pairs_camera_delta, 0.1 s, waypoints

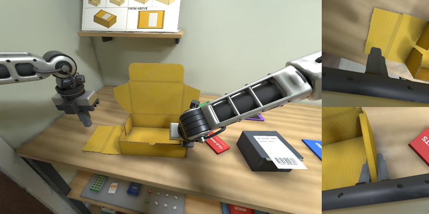R 86 115 493, 3 37 93, 100 4 -5, 9. L -261 57 457, 0 80 60, 100 2 -3, 0. Base. Head 0 34. Camera 1197, 0 -83 -56

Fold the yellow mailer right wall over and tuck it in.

R: position x=+19 y=+13 z=-9 rotation rx=+0.1 ry=+0.2 rz=-0.3 grip=-2 | L: position x=-6 y=+11 z=-1 rotation rx=+1.8 ry=+0.0 rz=-0.1 grip=+1 | base forward=+0 left=+0 turn_left=+0.0 | head pan=+0.7 tilt=+0.1
